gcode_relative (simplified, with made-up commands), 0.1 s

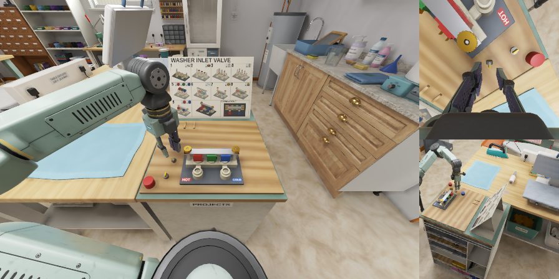R 573 137 78, 0 0 -100, -77 64 0, 30. Base. Head 0 43. Camera 239 0 435, 73 0 -68, 0 -100 0

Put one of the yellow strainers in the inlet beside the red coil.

G91 G1 X0.0 Y0.1 Z-4.6
